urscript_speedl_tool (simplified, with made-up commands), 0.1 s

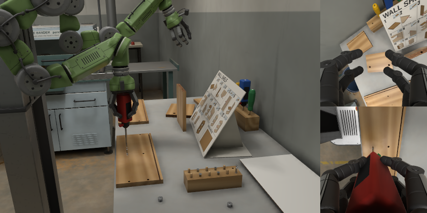R -145 363 1032, 2 100 -2, 99 -1 14, 21, tips 18 -18 144, 18 19 145, -18 17 145, -18 -17 144. L 119 140 1472, 48 87 15, -35 34 -88, 40, tips 18 28 147, 18 -28 147, -18 -27 147, -18 28 147. Base. Camera 553, -1 31 95, 100 3 0

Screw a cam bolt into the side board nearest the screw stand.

right: speedl(in_tool([0.000, 0.000, 0.000, 0.00, 0.00, 0.00]), a=5)
right: rq_move(244)
right: set_thumb([0.015, 0.000, -0.001])
right: set_index([-0.015, 0.005, 0.020])
right: set_middle([-0.020, -0.005, -0.010])
right: set_ring([-0.020, 0.005, -0.015])
left: speedl(in_tool([0.000, 0.000, 0.000, 0.00, 0.00, 0.00]), a=5)
left: rq_move(175)
left: set_thumb([0.000, 0.000, 0.000])
left: set_index([0.000, 0.000, 0.000])
left: set_middle([0.000, 0.000, 0.000])
left: set_ring([0.000, 0.000, 0.000])
set_base([0.000, 0.000, 0.00])
